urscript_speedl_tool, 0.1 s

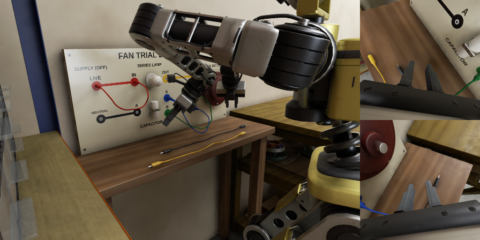R 220 216 971, 18 79 59, 96 0 -29, 26. L -53 227 778, -64 76 7, 11 0 99, 26. Base. Camera 329, -1 28 96, 100 3 0

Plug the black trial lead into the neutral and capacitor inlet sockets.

speedl(in_tool([-0.020, 0.077, 0.087, -0.43, 0.17, 0.52]), a=5) # right
rq_move(195) # right
speedl(in_tool([-0.037, -0.085, 0.048, 0.38, -0.05, -0.44]), a=5) # left
rq_move(195) # left
set_base([0.000, 0.000, 0.00])
